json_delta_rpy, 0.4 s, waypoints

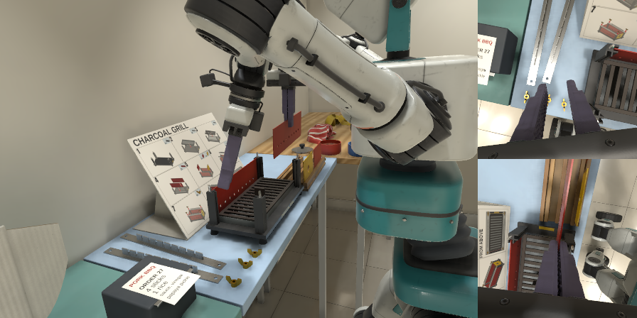R 379 -214 1083, 3 -1 -100, -100 -1 -3, 2. L 387 204 1043, 29 11 -95, 34 -94 0, 30. Base. Camera 58 763 1279, 45 -85 -29, -89 -44 -8

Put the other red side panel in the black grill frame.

{"right": {"position": {"x": -29.8, "y": 157.3, "z": 2.0}, "rotation": {"roll": 0.7, "pitch": 1.4, "yaw": -0.7}, "grip": 0.00}, "left": {"position": {"x": -0.2, "y": 0.2, "z": 0.0}, "rotation": {"roll": -0.1, "pitch": 0.0, "yaw": 0.0}}, "base": {"forward": 0.0, "left": 0.1, "turn_left": 0.0}}
